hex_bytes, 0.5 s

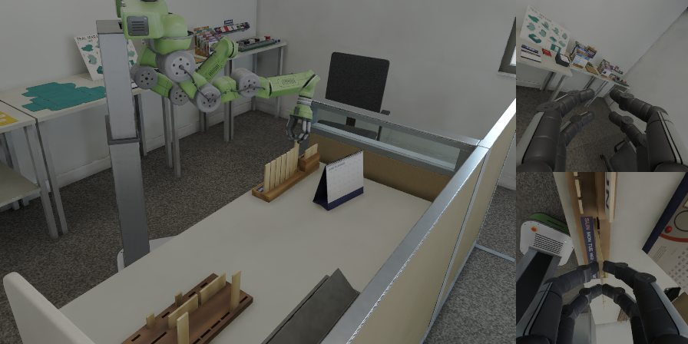R 189 747 1648, -18 91 -37, 79 -10 -61, 0, tips 18 -9 146, 18 7 146, -18 5 145, -18 -5 145. L -178 488 2214, -23 15 96, 77 -58 27, 20, tips 19 18 147, 18 -18 147, -18 -18 147, -18 18 147. Base. Camera 939, 2 48 88, 100 -4 0

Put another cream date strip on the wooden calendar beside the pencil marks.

81B82280D7FA7ED7F1FFF800800800800800800800800800800800800800800800800800800D7B800800800800800800800800800800800800800800800
